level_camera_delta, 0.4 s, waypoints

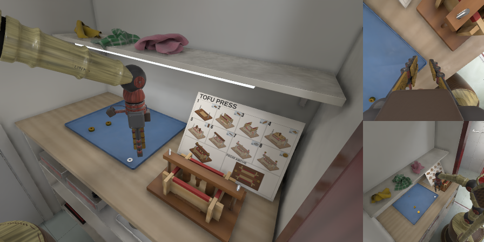R -135 451 514, 1 100 0, 24 -1 -97, 34. Base. Camera 554, 3 52 85, 100 -6 0

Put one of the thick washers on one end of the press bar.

R445550528500474502500 B500500500
